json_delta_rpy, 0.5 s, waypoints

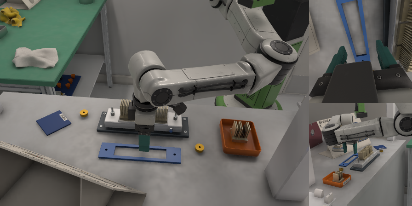R 789 238 70, 0 0 -100, -56 -83 0, 70. Base. Camera 1036 653 608, -42 -64 -65, -85 52 4

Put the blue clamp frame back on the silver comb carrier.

{"arm": {"position": {"x": 3.1, "y": 7.5, "z": -12.9}, "rotation": {"roll": 0.2, "pitch": -0.3, "yaw": 0.0}}}
